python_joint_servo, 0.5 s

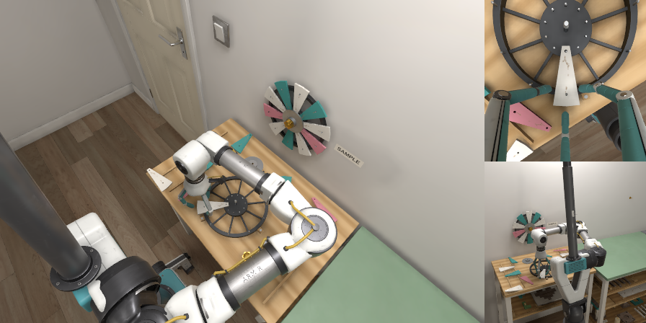R joints 110 19 -88 115 -82 91 75, 385 51 29, -3 0 -100, -93 -36 2, 60, tips 0 -37 199, 32 18 199, -31 18 199. Torso joints 183. Camera 223 -313 867, 40 39 -83, 71 -71 1
arm.servo_j([1.912, 0.334, -1.542, 2.007, -1.425, 1.581, 1.313])
arm.gripper.move(0.060)
arm.move_thumb(0.000, -0.037, 0.199)
arm.move_index(0.032, 0.018, 0.199)
arm.move_middle(-0.031, 0.018, 0.199)
torso.move(0.183)

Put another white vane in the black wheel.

arm.servo_j([1.937, 0.384, -1.516, 2.003, -1.388, 1.608, 1.317])
arm.gripper.move(0.059)
arm.move_thumb(0.000, -0.036, 0.199)
